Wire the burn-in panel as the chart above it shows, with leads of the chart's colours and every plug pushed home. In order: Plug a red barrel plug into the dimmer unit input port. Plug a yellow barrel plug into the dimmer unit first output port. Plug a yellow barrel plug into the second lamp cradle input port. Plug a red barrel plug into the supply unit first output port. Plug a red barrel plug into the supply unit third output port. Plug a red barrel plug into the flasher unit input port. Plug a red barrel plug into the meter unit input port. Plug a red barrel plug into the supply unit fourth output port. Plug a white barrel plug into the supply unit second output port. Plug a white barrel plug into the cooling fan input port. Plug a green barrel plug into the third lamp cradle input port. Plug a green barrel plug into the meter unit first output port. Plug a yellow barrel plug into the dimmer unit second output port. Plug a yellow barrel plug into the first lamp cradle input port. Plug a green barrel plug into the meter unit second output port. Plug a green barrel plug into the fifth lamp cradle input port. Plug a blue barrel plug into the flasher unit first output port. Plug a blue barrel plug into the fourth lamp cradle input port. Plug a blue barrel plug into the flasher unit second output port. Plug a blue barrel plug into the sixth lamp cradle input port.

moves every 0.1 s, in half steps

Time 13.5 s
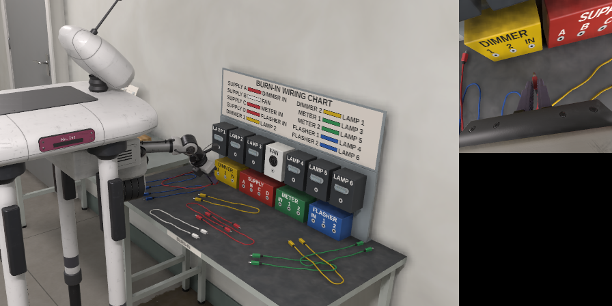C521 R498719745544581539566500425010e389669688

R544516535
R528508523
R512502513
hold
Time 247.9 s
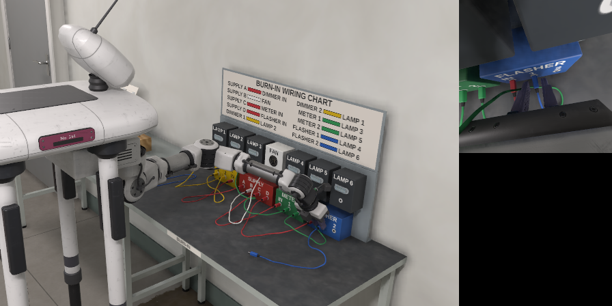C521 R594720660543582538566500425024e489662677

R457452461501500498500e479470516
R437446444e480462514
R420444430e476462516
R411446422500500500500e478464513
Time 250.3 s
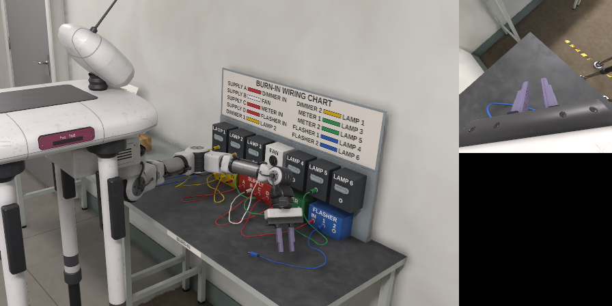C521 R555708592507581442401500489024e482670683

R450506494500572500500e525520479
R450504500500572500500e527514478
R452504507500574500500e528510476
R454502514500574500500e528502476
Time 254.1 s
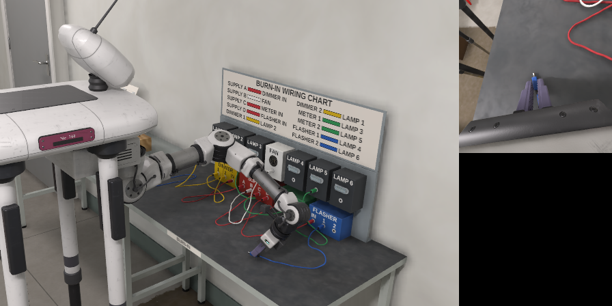C521 R534729622450581530551499586010e503649662

hold
R500496500
R498478499499498502500
R497454497497494500500
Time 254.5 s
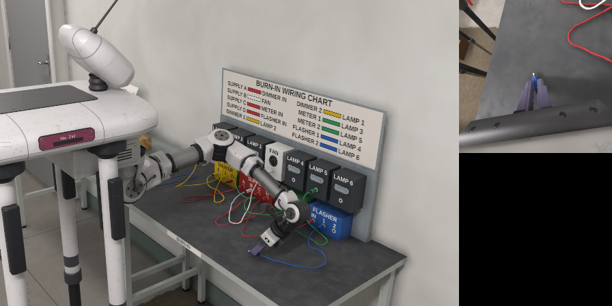C521 R534726622450581530551500586010e502648662

R490432494498478499500e481462513
R482422487500462500500e476456516
R477432481502444501500e472464521
R475448477499434502500e468476528
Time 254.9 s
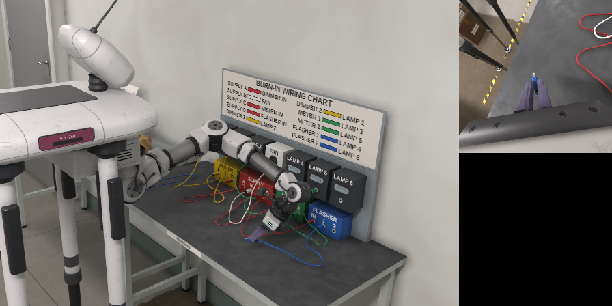C521 R530712619444582514524500597010e498641666

R479464475499430502500e466484531
R485472474499430502500e464488533
R492484472500428500500e467492530
R499490473500428500500e463490532
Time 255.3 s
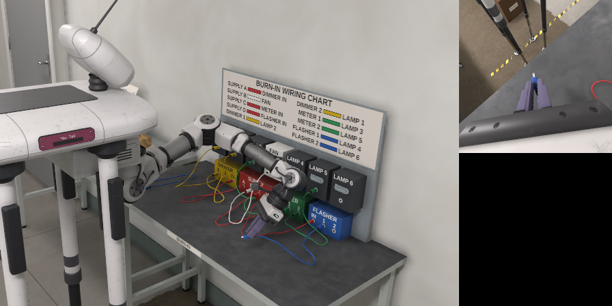C521 R528707614444582485475500597010e491638672

R505496475500428500500e461510537
R511498481500430500500e460524542
R517502483500430500500e456518539
R522500487500430500500
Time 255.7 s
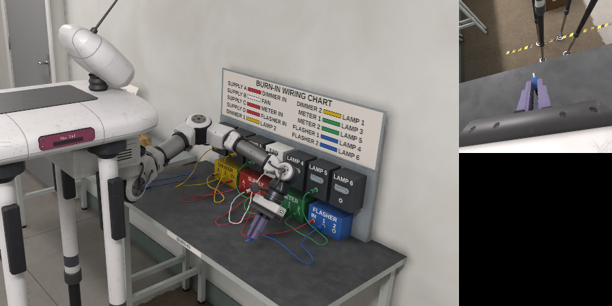C521 R531707610457581461432500573010e483640679

R526500491500428500500e455516535
R532496496500428500500
R536494501498430499500
R538490508500430500500
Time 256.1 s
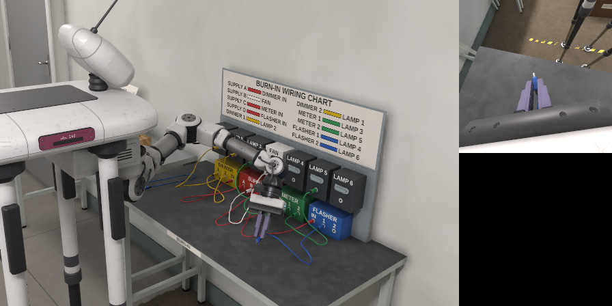C521 R537706609481581445405500532010e473642686

R540486515500430500500e449492523
R540486521500428500500e449486520
R542486528500428500500
R541484535500428500500e454476511
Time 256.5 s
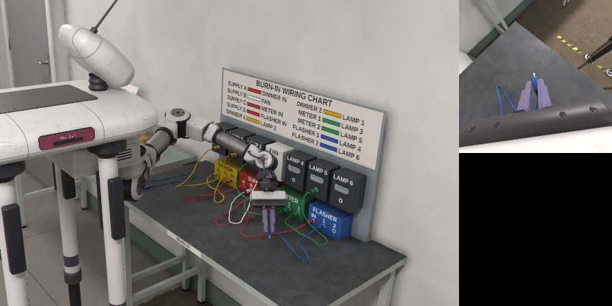C521 R545703614510581443402499483010e463638689

R540484542501430498500e454474508
R538486548501430498500e454478508
R536484554500430500500e455484509
R532484558500428500500e461492509
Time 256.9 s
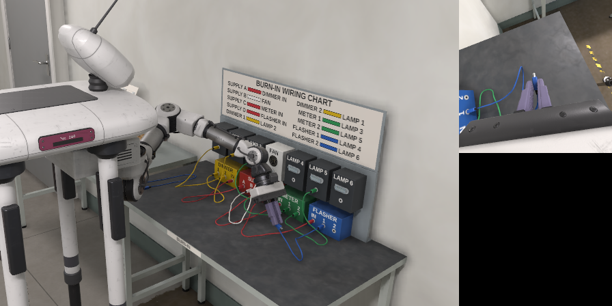C521 R553700624536581454421500439010e455634691

R527484564500428500500e462492507
R523486569500428500500e466492506
R516486574500428500500e469498505
R511486577502428501500e476506506
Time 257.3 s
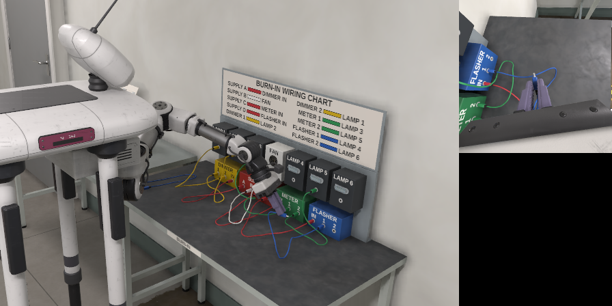C521 R557697638553581476460500408010e448633693

R504484579502428501500e478510508
R500484581500428500500e483504504
R494484581501428498500e486506504
R486484582500428500500e490506502
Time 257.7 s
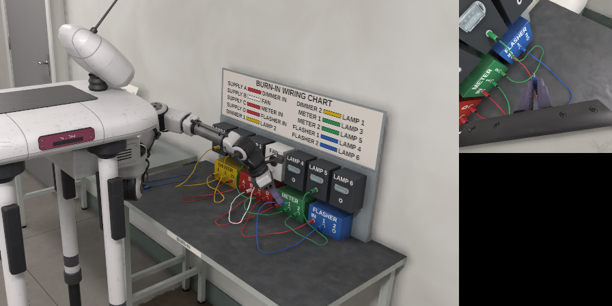C521 R556694654558581504508500400010e444635694

R478484581500428500500
R473484582500428500500e496494499
R476484584502430501500e507506501
R486488588502434501500
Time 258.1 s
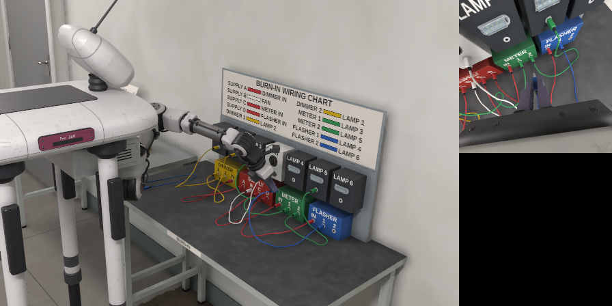C521 R551690671549581531554499416010e442635694

R518496584502454501500
R547500574500478500500
R553504555500492500500e538510495
R542504538500498500500e527506496
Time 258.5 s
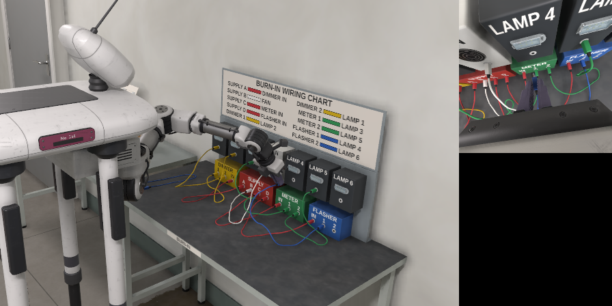C521 R559691685543582539567500426010e449637693

R523500517e515502497
R508500506e503502500
hold
hold
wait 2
